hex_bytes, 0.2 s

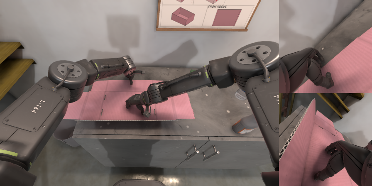R -23 569 347, -1 100 1, -89 -1 46, 71, tips 12 -4 104, 18 82 105, 4 79 104, -10 81 102, -23 81 89. L -47 569 557, 0 100 -9, 0 -9 -100, 25, tips 13 -13 90, 13 -66 91, 5 -36 63, -8 -33 56, -18 -33 50. Base. Head 2 51. Camera 1382, 0 78 63, 100 0 0

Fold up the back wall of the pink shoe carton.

8008008008008008001E780280E8098008008007F380A8028008008008008008007FC7F2876800800800AFC800800800800800800800800800800800800800800800800800800800800
